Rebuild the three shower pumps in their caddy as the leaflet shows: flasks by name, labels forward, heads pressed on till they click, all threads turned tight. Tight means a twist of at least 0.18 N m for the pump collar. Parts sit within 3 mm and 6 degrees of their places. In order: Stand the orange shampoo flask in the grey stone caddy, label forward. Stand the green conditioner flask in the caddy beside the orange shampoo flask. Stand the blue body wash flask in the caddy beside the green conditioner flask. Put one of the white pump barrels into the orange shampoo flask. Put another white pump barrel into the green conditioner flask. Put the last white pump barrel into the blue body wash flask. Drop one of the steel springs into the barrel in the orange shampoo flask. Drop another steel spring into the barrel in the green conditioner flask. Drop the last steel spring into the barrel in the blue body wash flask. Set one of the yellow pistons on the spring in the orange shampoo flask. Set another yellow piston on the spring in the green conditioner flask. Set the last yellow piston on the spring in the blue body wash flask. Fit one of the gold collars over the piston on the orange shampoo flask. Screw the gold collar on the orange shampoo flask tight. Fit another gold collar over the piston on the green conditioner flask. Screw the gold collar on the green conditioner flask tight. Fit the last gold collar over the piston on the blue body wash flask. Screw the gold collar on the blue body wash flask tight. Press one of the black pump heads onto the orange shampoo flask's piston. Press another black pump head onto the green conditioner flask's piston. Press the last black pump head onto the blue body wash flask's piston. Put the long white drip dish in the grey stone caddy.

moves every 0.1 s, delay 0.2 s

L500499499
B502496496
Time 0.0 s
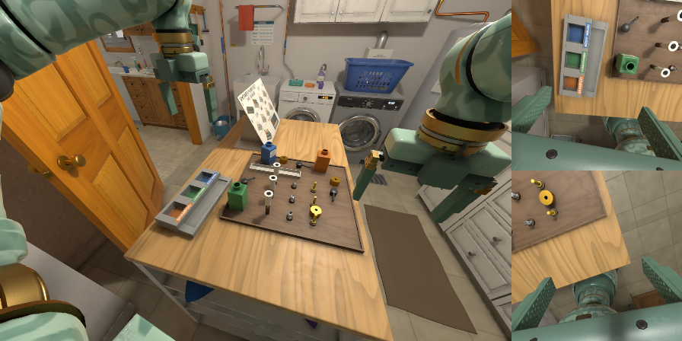C540 R561560298501600501592500461110e611509246 L461541351501600500592499460110e406508310 E523539

R500499499 B507487488
B512476478
B515469472
B514470472
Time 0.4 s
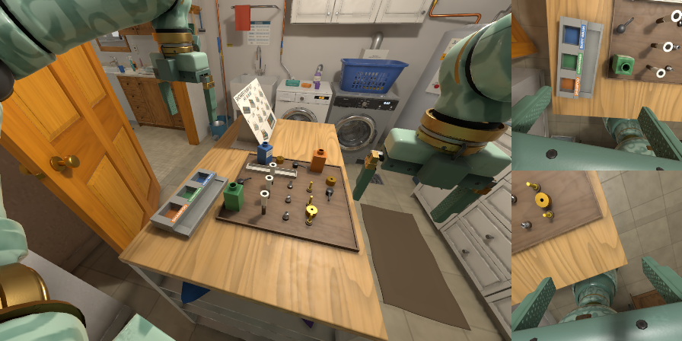C540 R561560298501600501592499461110e611509247 L462541351501600500592499460110e405508309 E523539

B510478480
hold
B501498498
hold
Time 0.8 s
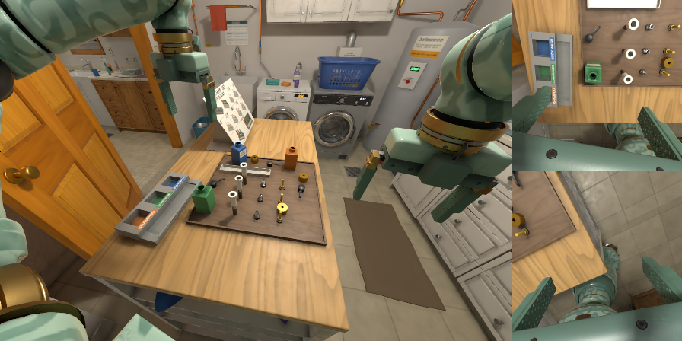C540 R561560298500600501592500461110e609509246 L461541351500600500592500460110e404508309 E523539

L500500500 B501499498
B501497497
B502495496
B502495496
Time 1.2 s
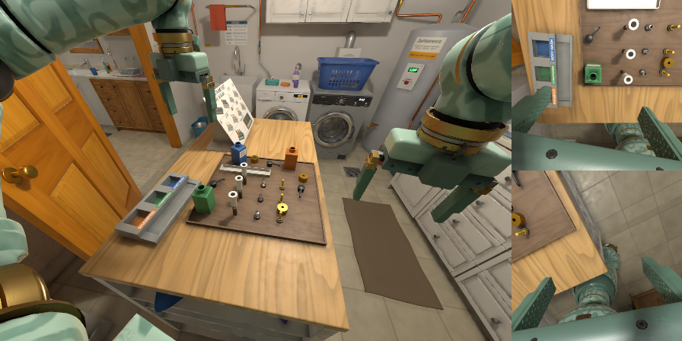C540 R561560298501600501592500461110e611509246 L461541351501600500592499460110e405508309 E523539

B503495495
B503494494
B504493493
B504492493
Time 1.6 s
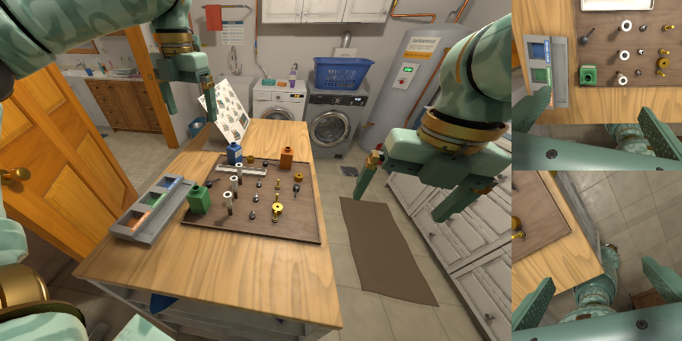C540 R561560298501600501592500461110e611509246 L461541351501600500592499460110e405508309 E523539

B504492493
B504491492
B505491491
B505490491
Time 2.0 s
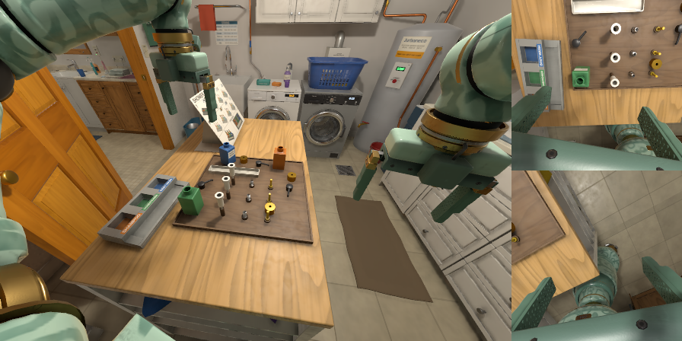C540 R561560298501600501592500461110e610509246 L461541351501600500592499460110e405508309 E523539

B505490491
B505490491
B505490491
B505490491
